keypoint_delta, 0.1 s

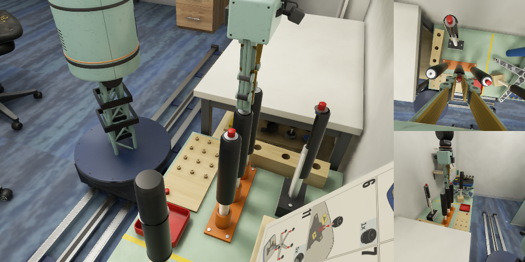R 115 409 594, 0 100 0, -39 0 -92, 16. Base. Camera 799, 0 65 76, 100 0 0

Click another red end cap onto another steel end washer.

R500509500495501485507501514 B500500500
